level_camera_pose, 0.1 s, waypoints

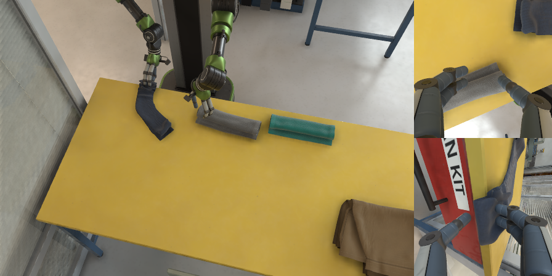R -324 1529 1122, -20 50 -84, -12 -86 -49, 40, tips 0 -29 146, 12 28 147, -12 28 147. L -72 1395 884, -5 98 -20, -63 13 77, 49, tips 0 33 145, 12 -33 146, -12 -33 146. Base. Camera 2328, -3 88 47, 100 3 0
R419882530480550416488414451040t500500500i500500500m500500500 L482849471495598480437513577049t500500500i500500500m500500500 B500500500

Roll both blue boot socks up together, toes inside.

R419881530480551416488414450023t500510500i500492500m500493500 Lm500499500
